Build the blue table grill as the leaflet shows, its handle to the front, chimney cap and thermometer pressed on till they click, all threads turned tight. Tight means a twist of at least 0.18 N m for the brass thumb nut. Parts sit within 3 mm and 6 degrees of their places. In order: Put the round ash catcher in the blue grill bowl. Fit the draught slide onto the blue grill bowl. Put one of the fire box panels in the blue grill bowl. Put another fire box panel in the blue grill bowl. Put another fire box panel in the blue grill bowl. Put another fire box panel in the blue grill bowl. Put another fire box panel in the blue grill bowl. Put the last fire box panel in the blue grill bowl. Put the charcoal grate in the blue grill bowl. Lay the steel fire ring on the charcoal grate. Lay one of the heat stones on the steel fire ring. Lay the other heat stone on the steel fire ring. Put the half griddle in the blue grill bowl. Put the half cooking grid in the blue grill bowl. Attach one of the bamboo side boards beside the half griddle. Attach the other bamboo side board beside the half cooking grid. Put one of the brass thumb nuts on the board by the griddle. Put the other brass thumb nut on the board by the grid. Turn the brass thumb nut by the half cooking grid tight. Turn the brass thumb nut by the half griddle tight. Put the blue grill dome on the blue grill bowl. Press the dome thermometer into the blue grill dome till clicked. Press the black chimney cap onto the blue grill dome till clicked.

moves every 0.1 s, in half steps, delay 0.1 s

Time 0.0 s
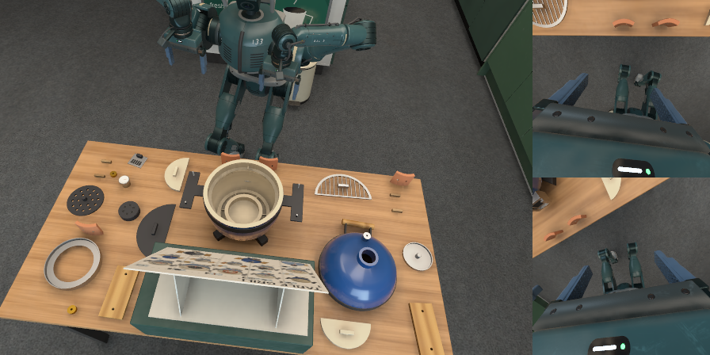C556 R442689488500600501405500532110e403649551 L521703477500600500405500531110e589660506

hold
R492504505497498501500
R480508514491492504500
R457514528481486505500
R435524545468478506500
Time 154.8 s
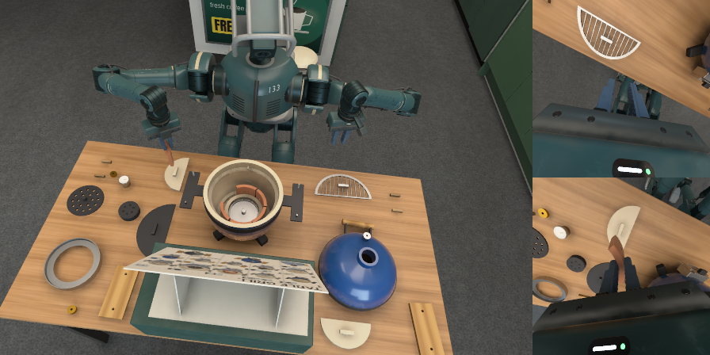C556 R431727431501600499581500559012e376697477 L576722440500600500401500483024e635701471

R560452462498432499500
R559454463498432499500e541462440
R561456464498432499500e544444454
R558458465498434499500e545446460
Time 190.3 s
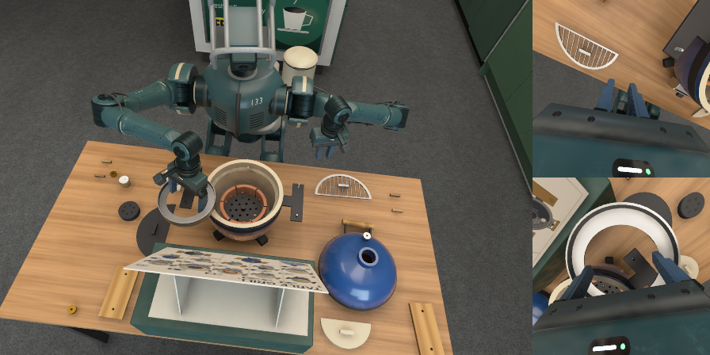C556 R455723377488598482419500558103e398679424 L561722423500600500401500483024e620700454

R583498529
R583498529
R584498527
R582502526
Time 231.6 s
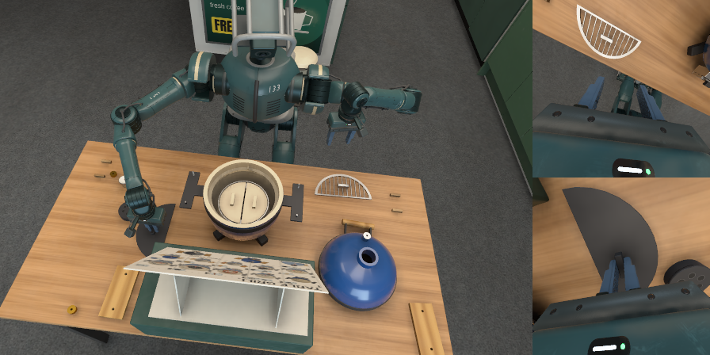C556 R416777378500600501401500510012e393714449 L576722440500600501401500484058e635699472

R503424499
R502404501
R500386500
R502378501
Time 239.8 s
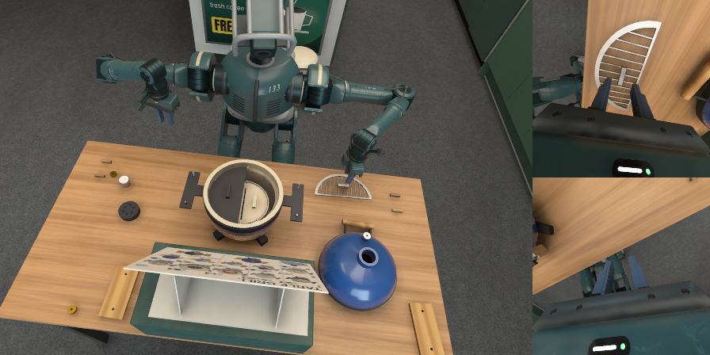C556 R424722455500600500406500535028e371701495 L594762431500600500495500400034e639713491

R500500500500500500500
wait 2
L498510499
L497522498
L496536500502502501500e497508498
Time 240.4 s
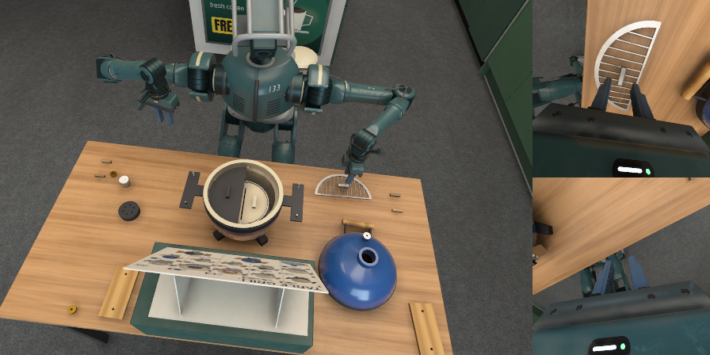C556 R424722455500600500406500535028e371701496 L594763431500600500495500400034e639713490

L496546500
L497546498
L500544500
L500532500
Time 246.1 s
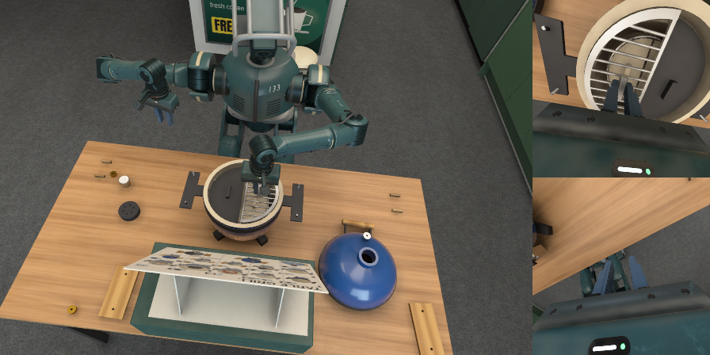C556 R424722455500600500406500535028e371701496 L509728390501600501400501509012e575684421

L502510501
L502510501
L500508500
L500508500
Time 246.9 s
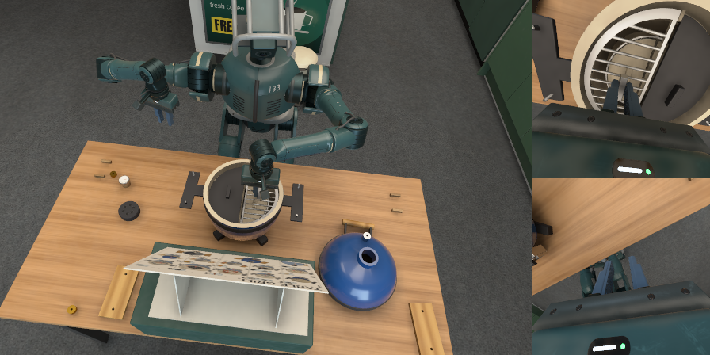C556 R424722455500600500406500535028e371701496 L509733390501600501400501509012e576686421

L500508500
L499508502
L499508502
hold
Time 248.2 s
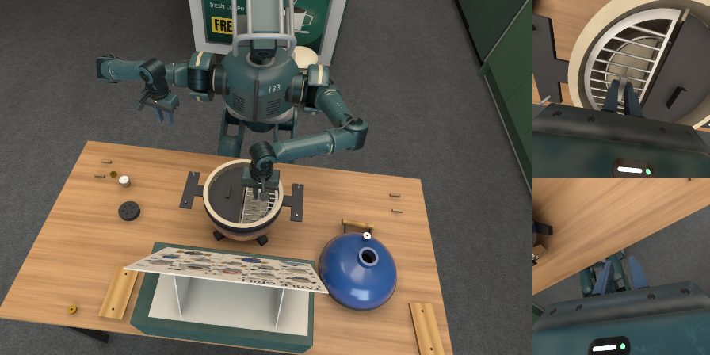C556 R424722455500600500406500535028e371701496 L509735390501600501400501509019e576687421

hold
hold
hold
L501492503
L501482503
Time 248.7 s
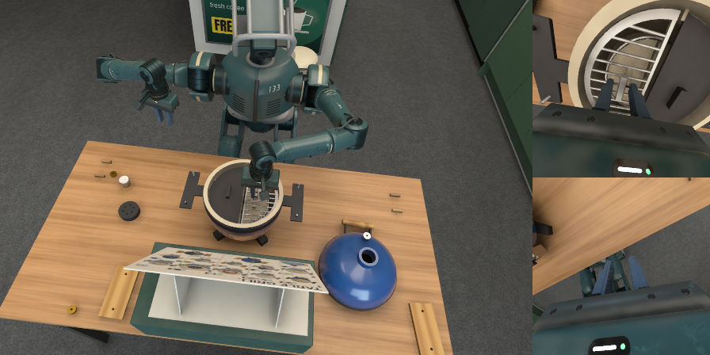C556 R424722455500600500406500535028e371701496 L509734390501600500400501509028e576687421

L500468500
L502458501500498500500
L516458512
L534464525500496500500
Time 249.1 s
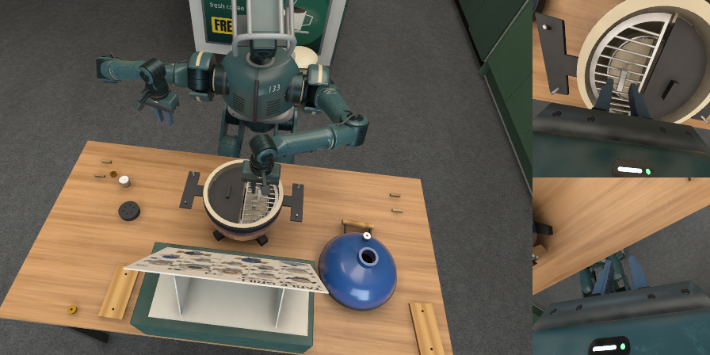C556 R424722455500600500406500535028e371701496 L510726391501600500400501508028e577683422

L559474542500494500500
L577488558502492501500
L588496567502490501500
L591498569500490500500e597502549
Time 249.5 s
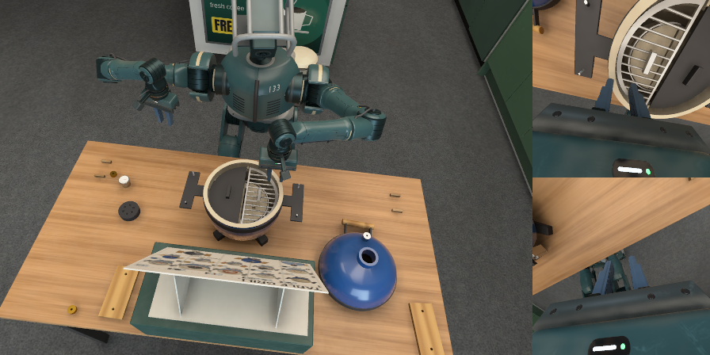C556 R424722455500600500406500535028e371701496 L523722401500600500400500503028e589682426

L595500571501490498500
L595500571503490499500
L595500571502490501500
L596498574500490500500
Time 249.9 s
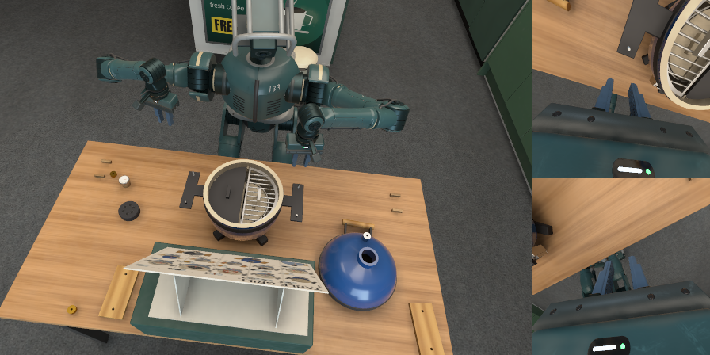C556 R424722455500600500406500535028e371701496 L546722418500600500400500494028e615686442

L596498574501490498500
L595498571501490498500
L591500566503490499500
L579500559502490501500
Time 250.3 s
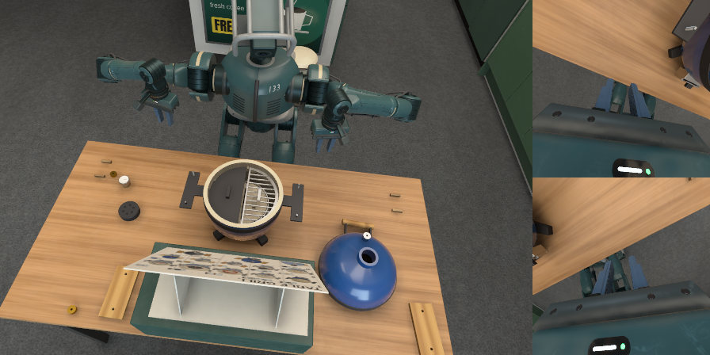C556 R424722455500600500406500535028e371701496 L564722432500600500401500488028e627692456

L556500543
L536500529501496498500
L518498513
hold
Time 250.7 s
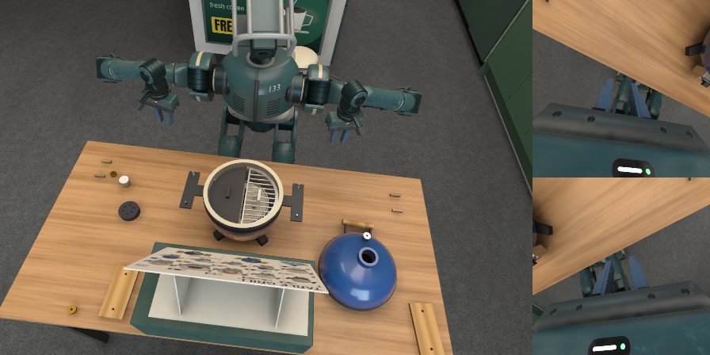C556 R424722455500600500406500535028e371701496 L575722441500600500401500483028e635700471

hold
hold
B500498503
B500493513
B501486527
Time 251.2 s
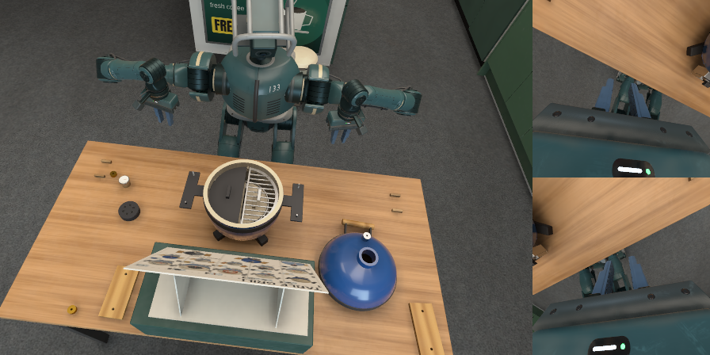C556 R424722455500600500406500535028e371701496 L576721441500600500402500483028e635700471

B502479539
B503473548
B503469555
B503468559
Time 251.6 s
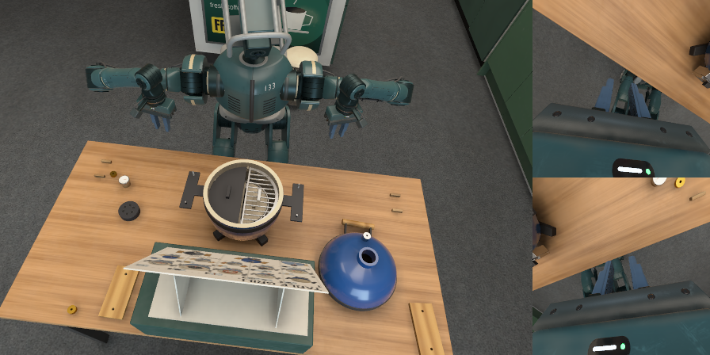C556 R422722444500600500402500522028e363701475 L574721451500600500405500470028e628700491

B503469557
B503472551
B502476544
B501483532
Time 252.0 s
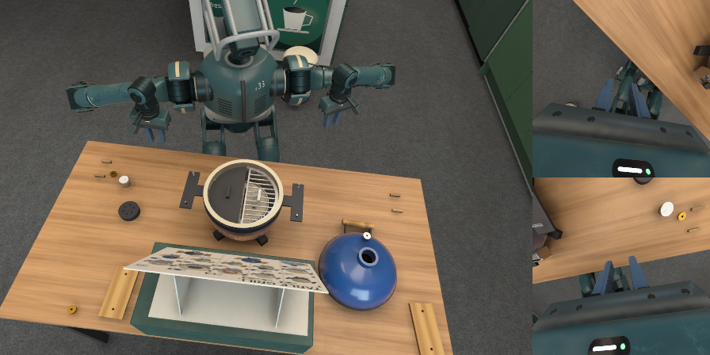C556 R420722430500600500400500505028e358701452 L569721462500600500411500454028e616700511

B501490520
hold
hold
hold
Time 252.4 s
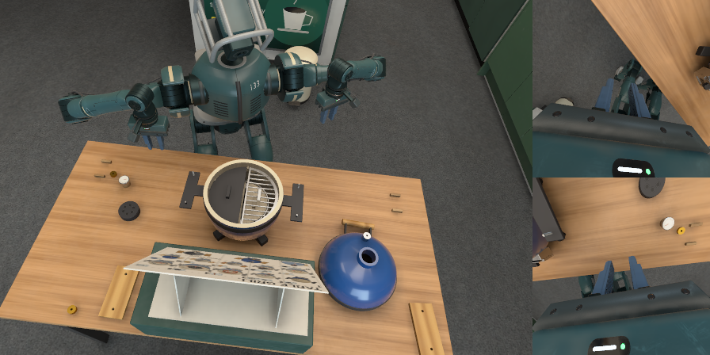C556 R421722426500600500400500500028e357701446 L568721466500600500414500450028e614700515

hold
hold
R498506487500500500540
R494512471500502500540
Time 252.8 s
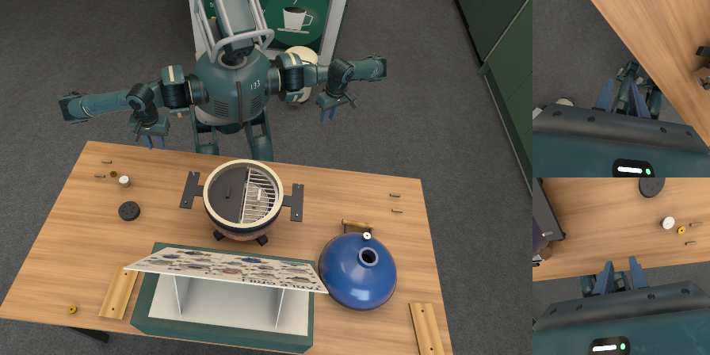C556 R421722426500600500400500500028e357701447 L568721466500600500413500450028e614700514

R489522449500502500540
R485532428500502500540
R481540411500502500537
R479542403498504499500
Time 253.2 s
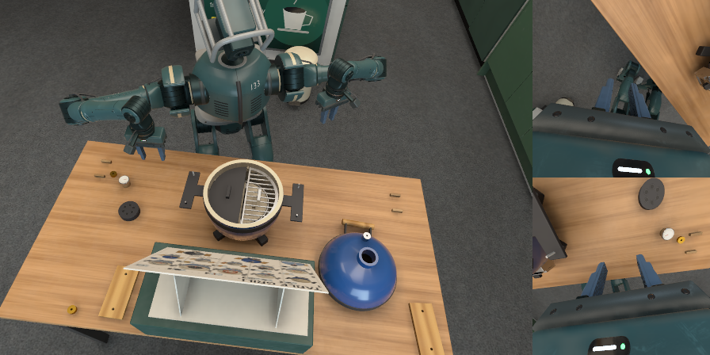C556 R419727416500600500400500502057e357703446 L568721466500600500413500450028e614700514

R480544402498504499500
R479546399498504499500
R479544399
R479544399497504501500e524498463
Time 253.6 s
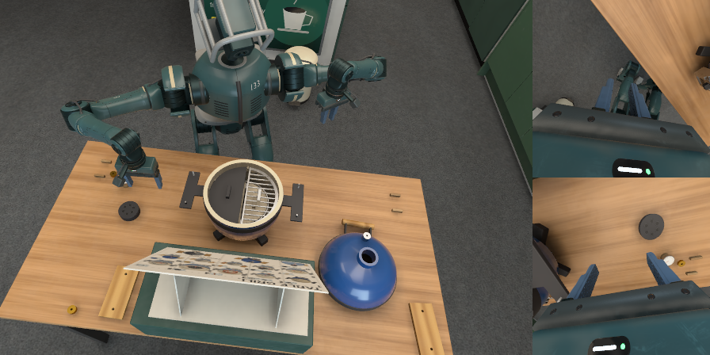C556 R414737394500600501400500505085e360705441 L568721466500600500413500450028e614700515

R479544399e529494459
R479542399498504499500
R480544397498504499500
R480546397498504499500
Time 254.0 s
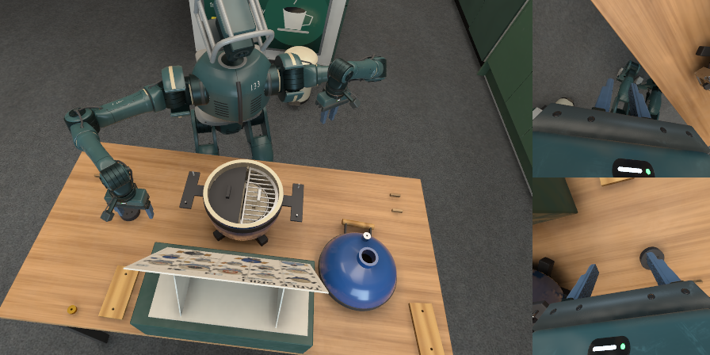C556 R409747372500600501400500508085e366705433 L568721466500600500413500450028e614700514

R479544399
R481544400497504501500
R482542405
R485536416498502499500
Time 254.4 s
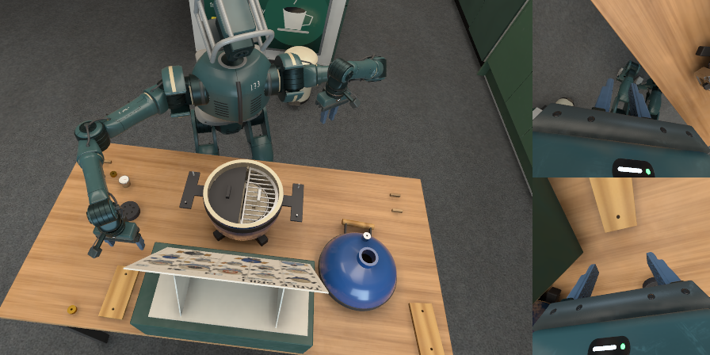C556 R403759348500600501401500511085e382707417 L568721466500600500413500450028e614700514

R490524440498502499500
R496514465
R500506481
hold
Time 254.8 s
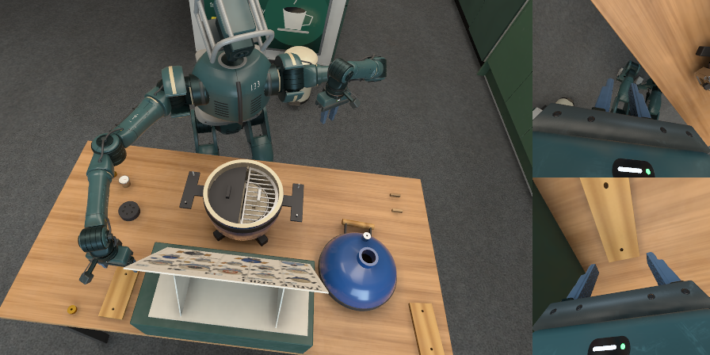C556 R401763337500600500401500512085e391709412 L568721466500600500413500450028e614700514

R501500498
hold
hold
R498510499
R498522499
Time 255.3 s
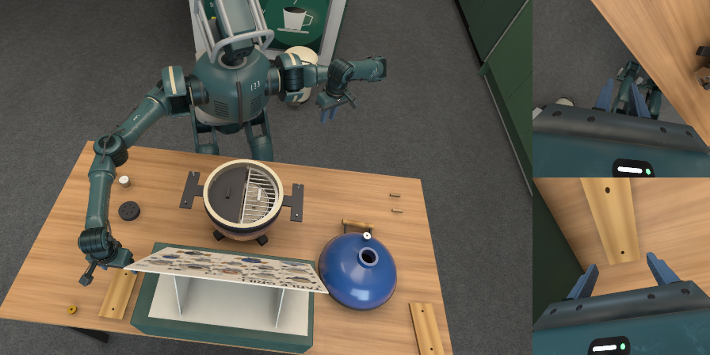C556 R401764336500600500401500512085e392709411 L568721466500600500413500450028e614700514

R498536499
R498544499
R498546499
R500542500
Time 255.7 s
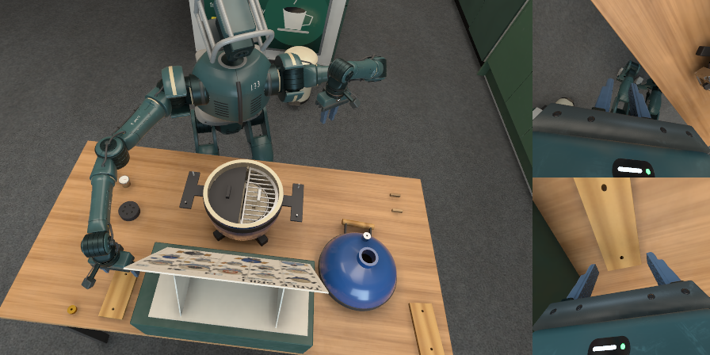C556 R400771336500600500401500512085e392712411 L568721466500600500413500450028e614700514

R500532500
R500520500
R500508500
hold
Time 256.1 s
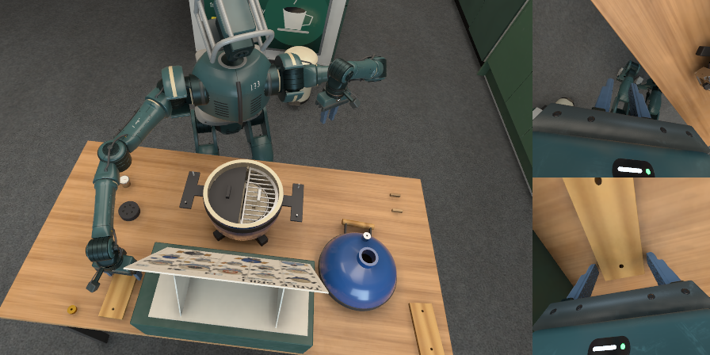C556 R400778336500600500401500512085e393716411 L568721466500600500413500450028e614700514

R500500500502500501460
R500500500502500501460
R500500500500500500460
R500500500500500500490
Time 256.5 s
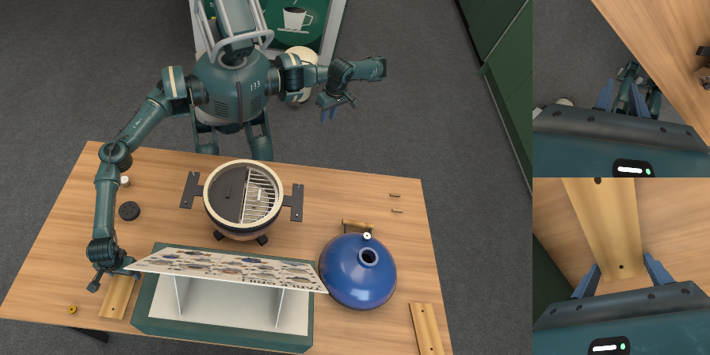C556 R400778336500600501401500512074e394716411 L568721466500600500413500450028e614700514

R500500500500500500490
R500500500499500502490
hold
R500500500
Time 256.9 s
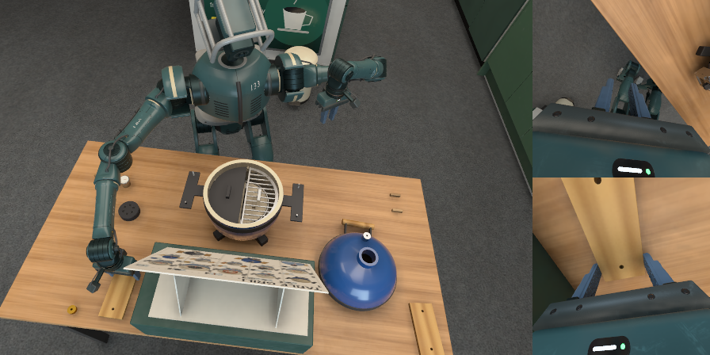C556 R400778336499600500401499512073e393716411 L568721466500600500413500450028e614700514

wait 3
R500496500
R500488500
R500478500
R502468501
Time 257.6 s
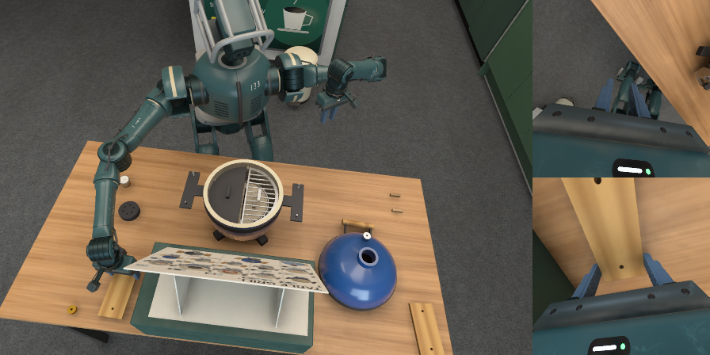C556 R400777336499600500401499512073e393715411 L568721466500600500413500450028e614700514

R506452509
R512436519
R522420530
R530412539
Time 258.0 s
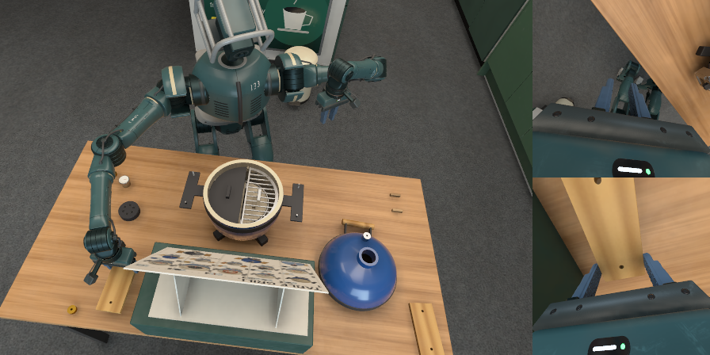C556 R402765339499600500401499512073e389711412 L568721466500600500413500450028e614700514

R535404547
R536400549
R537400551501498498500e482458517
R538402549
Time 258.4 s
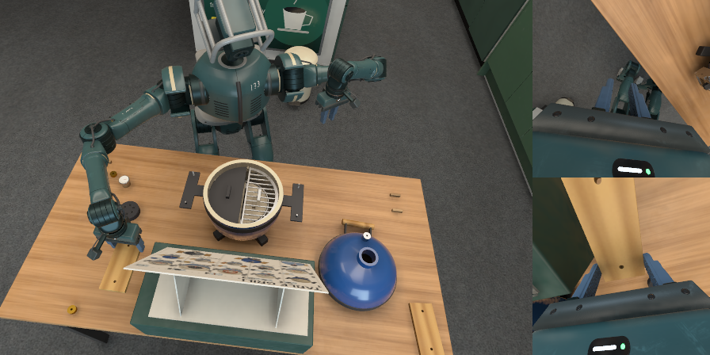C556 R410744349499600500401499512073e383703417 L568721466500600500413500450028e614700514

R538402549
R538402549500500500500
R537402548e504446512
R538406549500498500500e506426520
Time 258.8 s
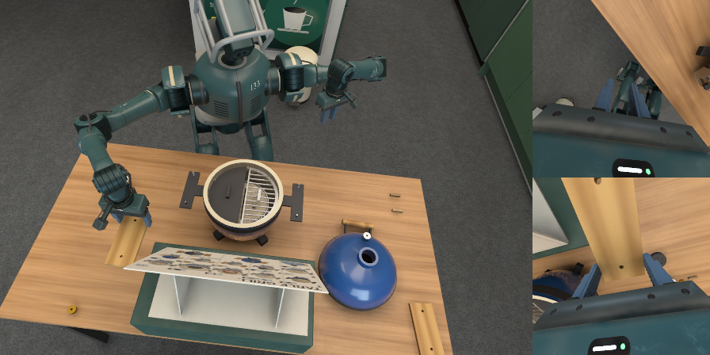C556 R419722360500600499401500511073e381695420 L568721466500600500413500450028e614700514

R541424555e507428523
R545448560e501442529
R553480567e493462526
R559508576e489484519
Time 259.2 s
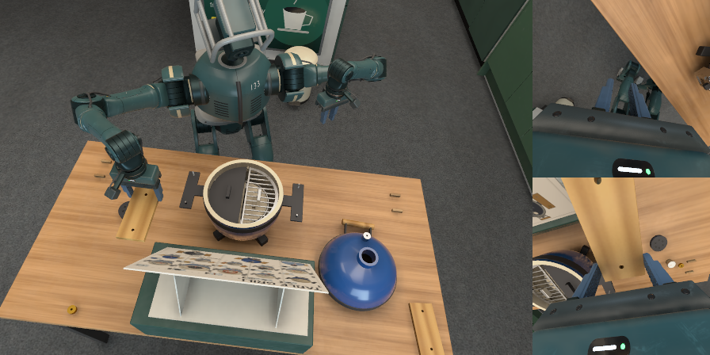C556 R428708372500600499401500511073e382680425 L568721466500600500413500450028e614700514

R564528580501498498500e487500511
R564538580e491504504
R562544579e497502501
R555544571
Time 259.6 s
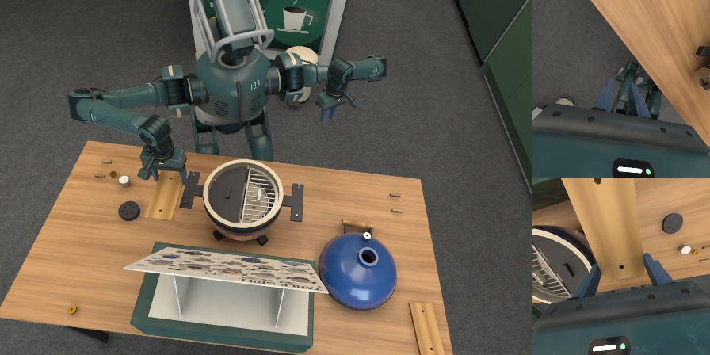C556 R442714390500600499400500510073e380678428 L568721466500600500413500450028e614700515

R544544555
R530542535
R516534517
R506522506
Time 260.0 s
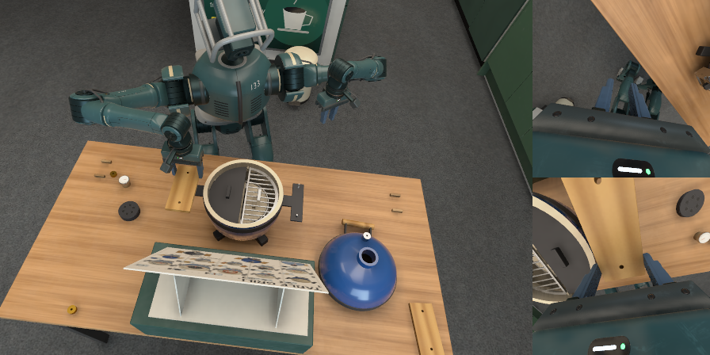C556 R451724400500600500400500510073e381679427 L568721466500600500413500450028e614700515

R502510501
hold
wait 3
R501500505
R502502513
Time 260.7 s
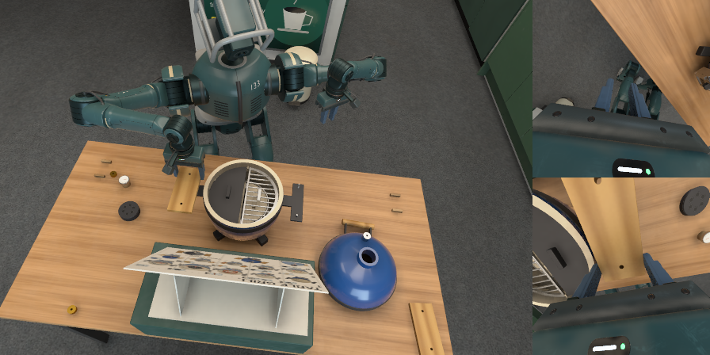C556 R451726401500600500400500510073e380680426 L568721466500600500413500450028e614700514

R503504523
R504506528502500501500
R503506525
R501504517
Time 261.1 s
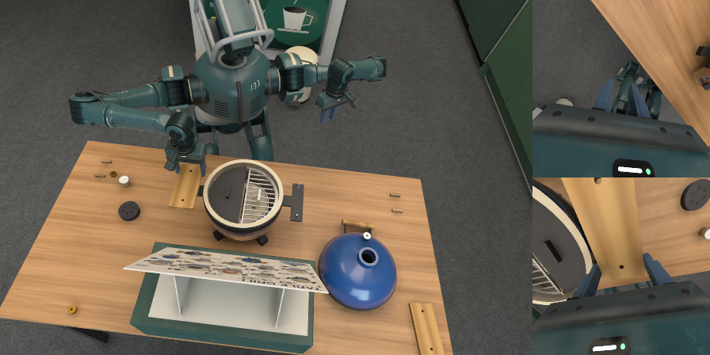C556 R452727405500600500400500510073e380680426 L568721466500600500413500450028e614700514

hold
hold
hold
R502500501502500501500
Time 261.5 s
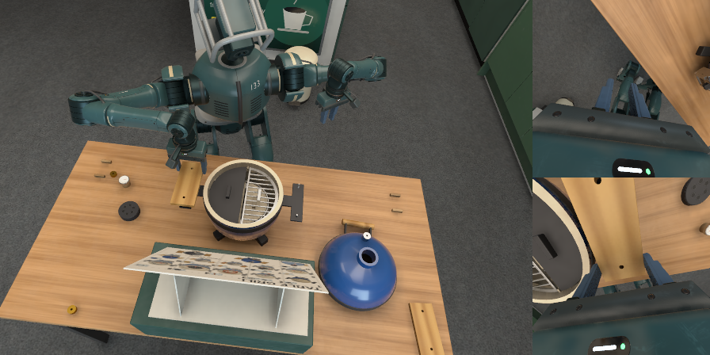C556 R452727407500600501400500510073e380680427 L568721466500600500413500450028e614700514

R502504501
R502508501
R500508500
R500508500e502496501
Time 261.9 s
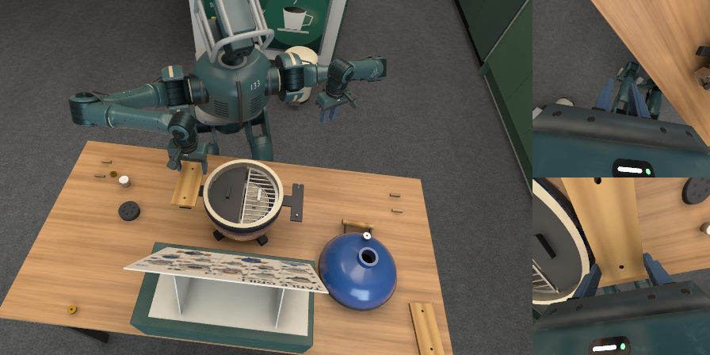C556 R452728408499600502400499510073e380680426 L568721466500600500413500450028e614700515

R500510500
R500510500
R500510500
R500508500
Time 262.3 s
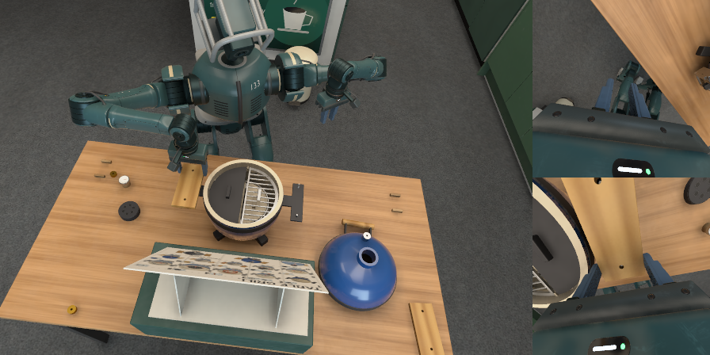C556 R452731408499600501400499510073e380680426 L568721466500600500413500450028e614700515

R500508500
R500510500
R500510500
R500510500
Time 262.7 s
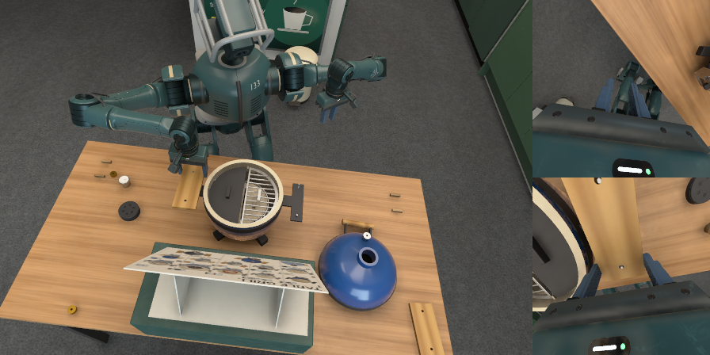C556 R452733408499600501400499510073e380681426 L568721466500600500413500450028e614700515

R500508500
R500506500
hold
R500504500
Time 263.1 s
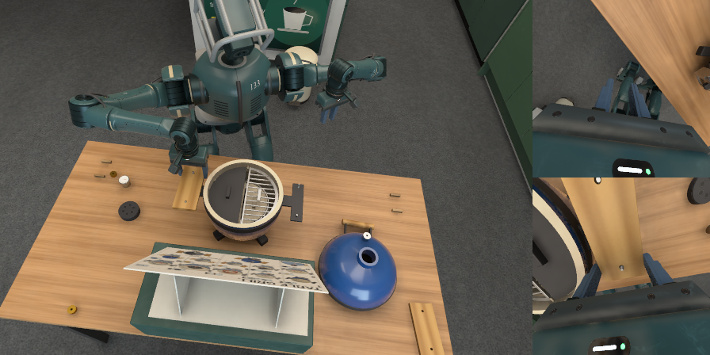C556 R452734408500600501400500510073e379682426 L568721466500600500413500450028e614700515

hold
hold
R500500500500500500500
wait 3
R500500500500500500512
hold
hold
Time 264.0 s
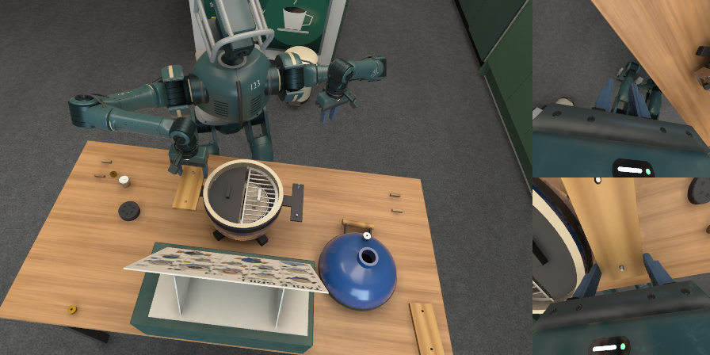C556 R452734408500600501400500510077e379682426 L568721466500600500413500450028e614700515

hold
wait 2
R500494500502500501500
R500484500
R499468502501498503500
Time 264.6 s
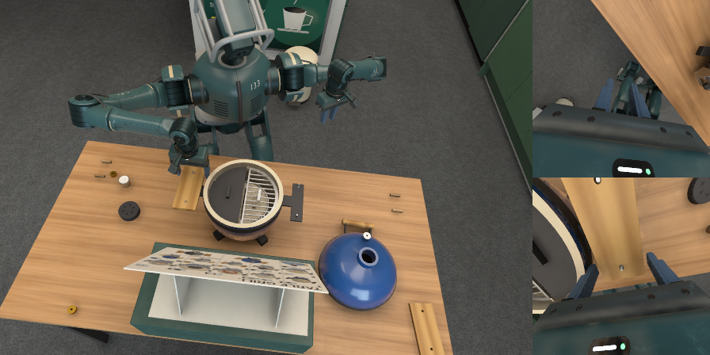C556 R452734408500600501400500510085e379682426 L568721466500600500413500450028e614700515

R495456504
R478456513500498500500
R454466526500496500500
R428480543500494500500
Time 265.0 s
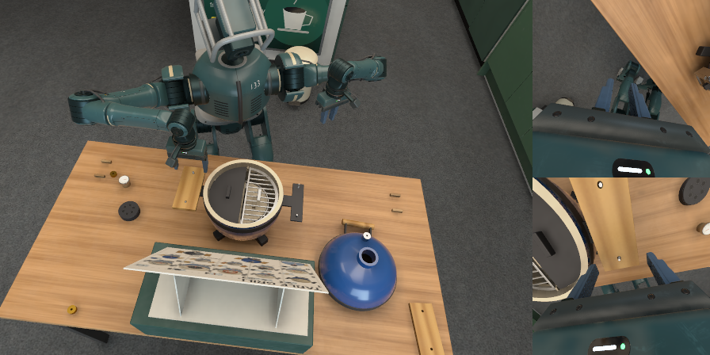C556 R449724410499600501400499508085e376681430 L568721466500600500413500450028e614700515

R410490553500492500500
R402496558499492502500
R409498555499494502500
R434500540500494500500
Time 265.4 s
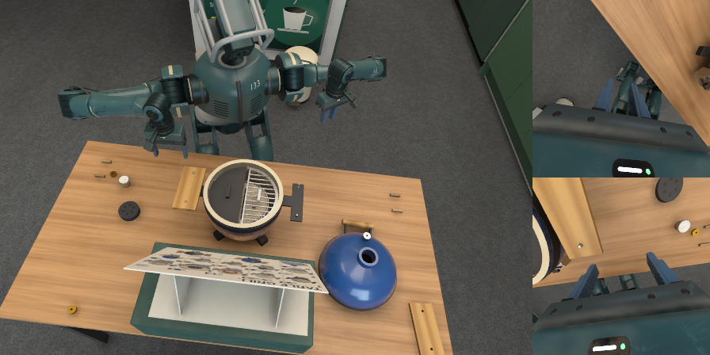C556 R432722420499600501400499503085e363689440 L568721466500600500413500450028e614700515

R457500525
R478500513
R493500503501500503500
hold
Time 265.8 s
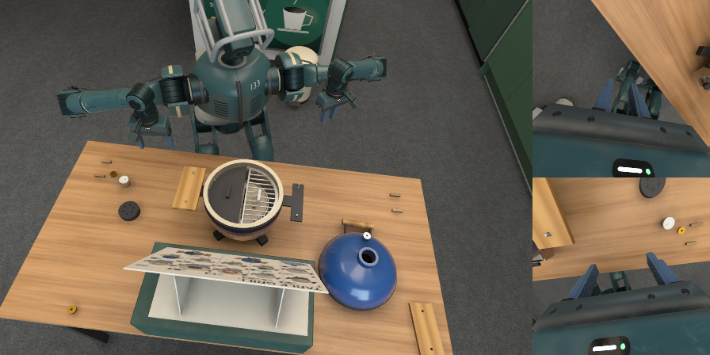C556 R421722426500600500400500500085e357697449 L568721466500600500413500450028e614700515

hold
R500500500
B501502498
B502506495
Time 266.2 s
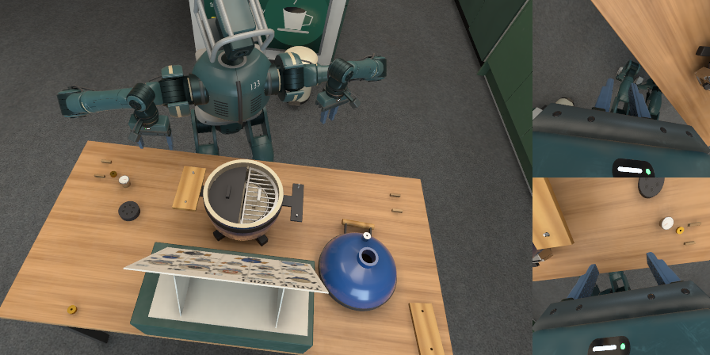C556 R421722426499600500400499500085e357697449 L568721466500600500413500450028e614700515

B504511492
B506516489
B508520485
B510524482
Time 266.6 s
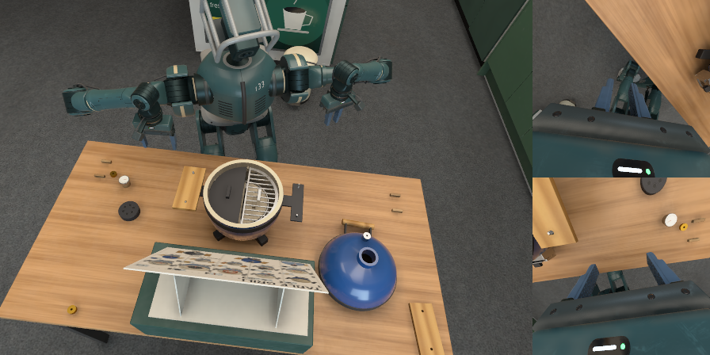C556 R425722427499600500400499503085e360697451 L573721462500600500412500452028e619700511

B511527480
B512530478
B513532476
B514534474
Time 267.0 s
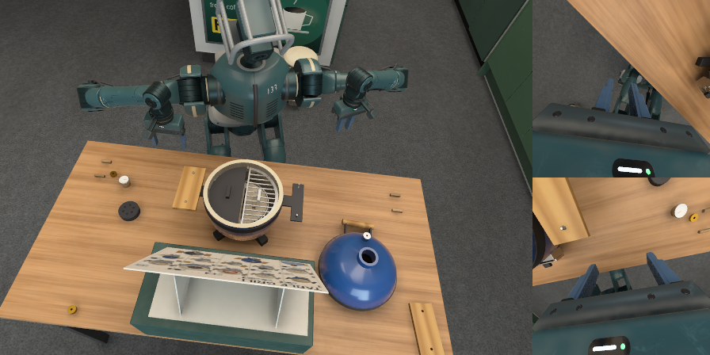C556 R433722429499600501400499509085e370697456 L583721455500600500409500458028e631700501

B515535473
B515536473
B515536473
B515536473
